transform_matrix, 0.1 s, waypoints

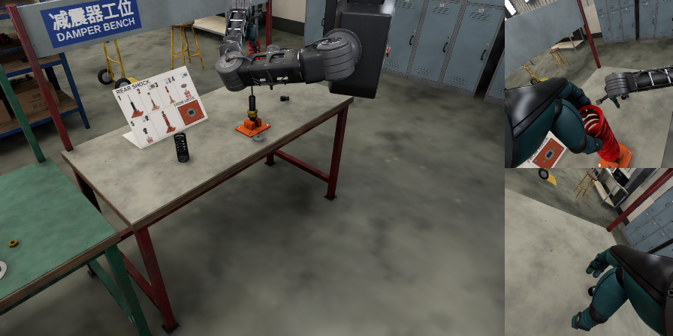R 483 -455 973, -8 -3 -100, 47 -88 -1, 77, tips 15 1 124, 24 92 125, 7 93 125, -10 40 66. L 464 -185 1261, -18 -14 -97, -49 87 -4, 46, tips 14 -13 125, 23 -74 126, 6 -74 126, -10 -43 55. Base. Camera -116 1250 1748, 31 -74 -60, -93 -37 -3
right matrix: 0.879 0.469 -0.084 0.483 0.468 -0.883 -0.032 -0.455 -0.089 -0.012 -0.996 0.973; gripper: 0.077; thumb: 0.015 0.001 0.124; index: 0.024 0.092 0.125; middle: 0.007 0.093 0.125; ring: -0.010 0.040 0.066
left matrix: -0.850 -0.495 -0.182 0.464 -0.475 0.868 -0.144 -0.185 0.229 -0.036 -0.973 1.261; gripper: 0.046; thumb: 0.014 -0.013 0.125; index: 0.023 -0.074 0.126; middle: 0.006 -0.074 0.126; ring: -0.010 -0.043 0.055
base: 0.000 0.000 0.000

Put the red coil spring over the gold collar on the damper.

right matrix: 0.881 0.468 -0.072 0.484 0.467 -0.883 -0.031 -0.455 -0.078 -0.006 -0.997 0.972; ring: -0.010 0.040 0.065
left matrix: -0.834 -0.526 -0.166 0.473 -0.504 0.849 -0.157 -0.197 0.223 -0.047 -0.974 1.265; gripper: 0.031; thumb: 0.017 -0.048 0.116; index: 0.022 -0.056 0.121; middle: 0.005 -0.057 0.120; ring: -0.010 -0.042 0.056
base: 0.000 0.000 -0.001
